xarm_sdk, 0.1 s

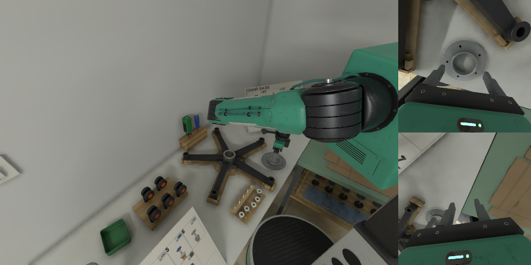R 452 -208 167, 0 0 -100, -45 -89 0, 47. L 396 23 67, 0 0 -100, 68 -74 0, 95. Base. Camera -168 610 852, 74 -19 -65, -30 -95 -5
right.set_servo_cartesian([452.2, -208.2, 166.9, 179.8, 0.1, -27.0])
right.set_gripper_position(365)
left.set_servo_cartesian([395.8, 23.4, 66.9, -179.9, -0.1, 42.6])
left.set_gripper_position(734)
base.move(0.0, 0.0, 0.0)

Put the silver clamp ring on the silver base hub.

right.set_servo_cartesian([452.4, -208.1, 166.7, 179.7, 0.1, -27.0])
left.set_servo_cartesian([396.7, 23.7, 57.1, -180.0, -0.1, 42.6])
base.move(-0.1, 0.1, 0.0)
